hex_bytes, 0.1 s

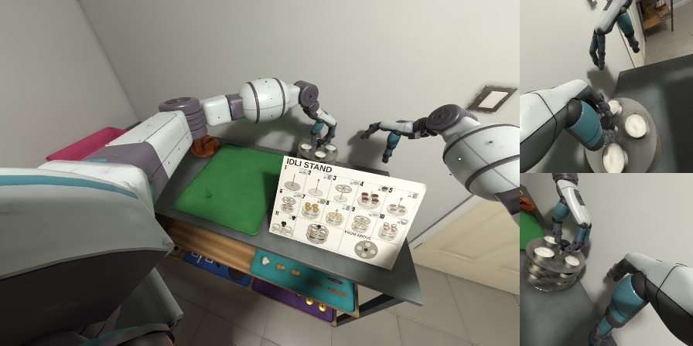R 501 435 625, -6 98 21, -27 -21 94, 119, tips 21 -14 152, 30 130 154, 6 130 154. L 285 457 702, -1 100 1, -97 0 -25, 25, tips 22 -35 153, 34 -81 155, 9 -81 154. Base. Head 42 43. Camera 629, 0 69 73, 100 0 0

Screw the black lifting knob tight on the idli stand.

8008008008008008000008008008008008008008008008008008008008037FF9BEE88800800800800800800800800800800800800800800
